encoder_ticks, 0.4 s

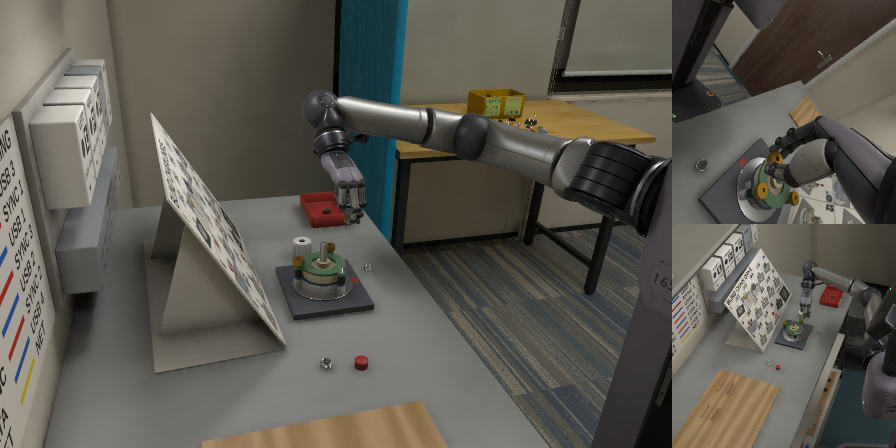R joints 120 96 72 73 -51 -106 -91, 338 -461 128, 2 12 -99, 18 98 12, 11, tips 13 24 105, 21 47 106, 5 49 105, -9 36 47. Torso joints 657. Base. Camera 872 263 546, -51 -74 -43, -83 56 4
3414,3136,2867,2881,1462,843,1012,11,13,24,105,21,47,106,5,49,105,-9,36,47,657,0,0,2048

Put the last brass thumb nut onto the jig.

3323,2917,2776,2792,1549,804,753,0,16,41,100,18,38,103,5,44,103,-9,36,47,657,0,0,2048
